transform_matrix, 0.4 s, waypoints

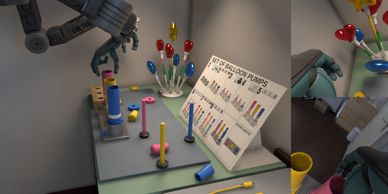R 327 117 975, 1 0 -100, -100 -1 -1, 57, tips 15 11 125, 24 83 126, 7 83 126, -10 40 66. L 477 351 1014, 0 -1 -100, -81 -58 1, 56, tips 15 -11 125, 23 -82 126, 6 -83 125, -10 -40 66. Base. Camera 209 -912 1285, 25 89 -38, 96 -27 -1
right matrix: 0.014 -1.000 0.012 0.327 -1.000 -0.014 0.000 0.117 0.000 -0.012 -1.000 0.975; gripper: 0.057; thumb: 0.015 0.011 0.125; index: 0.024 0.083 0.126; middle: 0.007 0.083 0.126; ring: -0.010 0.040 0.066
left matrix: 0.580 -0.815 -0.002 0.477 -0.815 -0.580 -0.007 0.351 0.004 0.005 -1.000 1.014; gripper: 0.056; thumb: 0.015 -0.011 0.125; index: 0.023 -0.082 0.126; middle: 0.006 -0.083 0.125; ring: -0.010 -0.040 0.066
base: 0.000 0.000 0.000

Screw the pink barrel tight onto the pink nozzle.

right matrix: 0.014 -1.000 0.014 0.327 -1.000 -0.014 0.002 0.117 -0.002 -0.014 -1.000 0.965; gripper: 0.058; ring: -0.010 0.041 0.065
left matrix: 0.580 -0.815 -0.002 0.477 -0.815 -0.580 -0.007 0.350 0.004 0.005 -1.000 1.015; gripper: 0.057; index: 0.023 -0.082 0.125; ring: -0.010 -0.040 0.065
base: 0.001 0.000 0.000
